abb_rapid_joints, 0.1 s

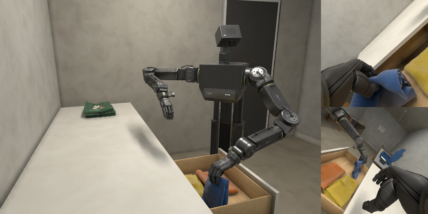R joints 98 84 -112 137 71 -31 12, 406 -193 1008, 14 15 -98, 66 72 21, 53, tips 13 7 105, 18 72 105, 3 73 105, -10 73 102, -24 75 92. L joints 38 39 -58 80 66 -27 -16, 589 141 814, 21 -18 -96, -72 63 -28, 6, tips 9 -33 103, 21 -52 106, 3 -53 106, -11 -49 103, -23 -47 92. Torso joints 760. Base. Camera 1463 415 1372, -82 -52 -24, -53 85 -2
T_ROB_R: MoveAbsJ [97.5,83.6,-111.6,136.7,71.2,-31.2,11.6], vmax, fine, tool0;
T_ROB_R: g_MoveTo 53.0;
T_ROB_R: Set_thumb [12.6,6.6,104.7];
T_ROB_R: Set_index [17.7,71.9,105.2];
T_ROB_R: Set_middle [3.2,72.6,105.2];
T_ROB_R: Set_ring [-10.4,72.8,102.2];
T_ROB_R: Set_little [-23.6,75.4,91.6];
T_ROB_L: MoveAbsJ [38.3,38.6,-57.8,80.2,66.2,-26.9,-16.3], vmax, fine, tool0;
T_ROB_L: g_MoveTo 6.2;
T_ROB_L: Set_thumb [9.4,-33.4,102.5];
T_ROB_L: Set_index [20.5,-51.5,105.8];
T_ROB_L: Set_middle [3.1,-52.8,106.0];
T_ROB_L: Set_ring [-10.9,-49.0,103.5];
T_ROB_L: Set_little [-22.6,-47.1,91.9];
Set_torso [760.4];
Set_base [0.0,0.0,0.0];

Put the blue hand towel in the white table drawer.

T_ROB_R: g_MoveTo 53.6;
T_ROB_R: Set_thumb [12.7,6.3,104.7];
T_ROB_R: Set_index [17.7,71.7,105.2];
T_ROB_R: Set_middle [3.2,72.7,105.1];
T_ROB_R: Set_ring [-10.4,73.0,102.2];
T_ROB_R: Set_little [-23.6,75.5,91.8];
T_ROB_L: MoveAbsJ [35.3,41.0,-58.3,81.3,67.6,-24.9,-18.3], vmax, fine, tool0;
T_ROB_L: g_MoveTo 0.0;
T_ROB_L: Set_thumb [18.2,-68.3,80.5];
T_ROB_L: Set_index [16.0,-28.2,94.7];
T_ROB_L: Set_middle [3.5,-38.8,99.6];
T_ROB_L: Set_ring [-10.2,-40.5,99.7];
T_ROB_L: Set_little [-23.0,-47.0,91.7];
Set_base [0.0,-0.2,0.0];
